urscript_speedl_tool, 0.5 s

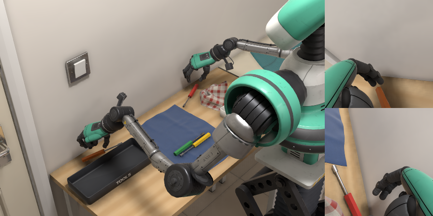R 105 1150 1646, -20 96 20, -98 -18 -12, 35, tips 15 22 124, 24 71 126, 6 72 125, -10 40 66, -22 39 59. L -264 1149 1249, -3 99 16, 99 5 -11, 47, tips 16 -19 124, 23 -79 126, 6 -84 125, -10 -43 56, -22 -42 51. Base. Camera 1227, -2 62 78, 100 3 0

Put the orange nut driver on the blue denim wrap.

speedl(in_tool([0.014, 0.001, 0.001, 0.11, 0.12, 0.40]), a=5) # right
rq_move(163) # right
set_thumb([0.000, 0.000, 0.000]) # right
set_index([0.000, 0.000, 0.000]) # right
set_middle([0.000, 0.000, 0.000]) # right
set_ring([0.000, 0.000, 0.000]) # right
set_little([0.000, 0.000, 0.000]) # right
speedl(in_tool([0.008, 0.001, 0.007, -0.08, -0.09, 0.52]), a=5) # left
rq_move(177) # left
set_thumb([-0.002, 0.004, 0.004]) # left
set_index([0.001, 0.023, 0.000]) # left
set_middle([0.000, 0.016, 0.002]) # left
set_ring([0.000, 0.006, 0.020]) # left
set_little([0.001, 0.006, 0.018]) # left
set_base([0.000, 0.000, 0.000])
